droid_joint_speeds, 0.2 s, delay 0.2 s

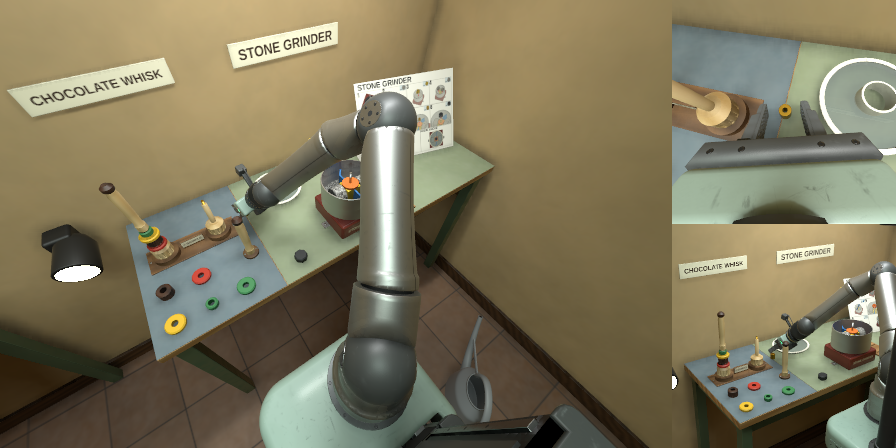R joints 43 53 51 114 -142 20 -80, 660 25 58, 69 21 -70, 30 -95 0, 46. Torso joints 494. Camera -5 108 700, 52 -35 -78, -55 -83 0

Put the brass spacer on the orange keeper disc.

[-0.04, 0.20, -0.03, -0.10, -0.12, 0.07, 0.00, 0.58, 0.000]
